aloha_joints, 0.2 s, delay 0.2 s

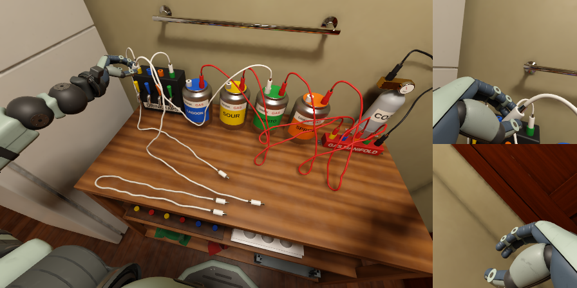R joints 144 21 -23 116 50 72 135, 496 -557 300, 98 -14 15, -16 -98 9, 26, tips 12 20 104, 20 59 105, 5 58 105, -8 34 55. L joints 145 88 46 110 17 17 -24, 581 385 314, 74 -56 -37, -67 -65 -36, 10, tips 13 -28 104, 20 -50 105, 6 -51 104, -8 -36 47. Torso joints 594. Base. Head 13 50. Camera 128 18 583, 62 15 -77, 23 -97 0
[2.537, 1.539, 0.808, 1.929, 0.292, 0.304, -0.419, 0.13, 0.013, -0.028, 0.104, 0.020, -0.050, 0.105, 0.006, -0.051, 0.104, -0.008, -0.036, 0.047, 2.518, 0.375, -0.406, 2.026, 0.875, 1.253, 2.354, 0.32, 0.012, 0.020, 0.104, 0.020, 0.059, 0.105, 0.005, 0.058, 0.105, -0.008, 0.034, 0.055, 0.594, 0.000, 0.000, 0.000, 0.230, 0.872]

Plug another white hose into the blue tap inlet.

[2.439, 1.426, 0.755, 1.829, 0.141, 0.486, -0.148, 0.00, 0.016, -0.048, 0.095, 0.017, -0.038, 0.100, 0.005, -0.042, 0.100, -0.008, -0.036, 0.047, 2.519, 0.376, -0.406, 2.027, 0.875, 1.254, 2.354, 0.32, 0.012, 0.020, 0.104, 0.020, 0.059, 0.105, 0.005, 0.058, 0.105, -0.008, 0.034, 0.055, 0.594, 0.000, 0.000, 0.000, 0.227, 0.872]
